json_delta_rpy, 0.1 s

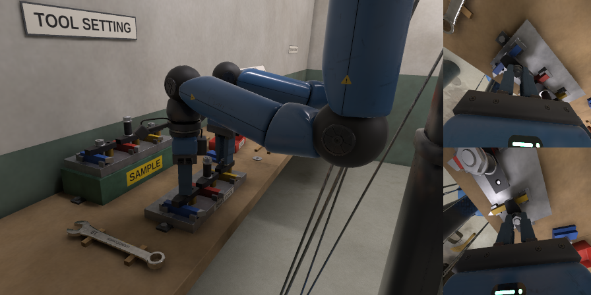R 371 -45 78, 0 0 -100, 97 -26 0, 18. L 372 155 77, 0 0 -100, 54 -84 0, 18. Base. Camera 50 645 375, 41 -85 -33, -90 -44 3

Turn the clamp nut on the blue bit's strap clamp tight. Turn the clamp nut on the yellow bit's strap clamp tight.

{"right": {"position": {"x": 0.0, "y": 0.0, "z": -1.0}, "rotation": {"roll": -0.2, "pitch": 0.1, "yaw": 0.1}, "grip": 0.35}, "left": {"grip": 0.35}}
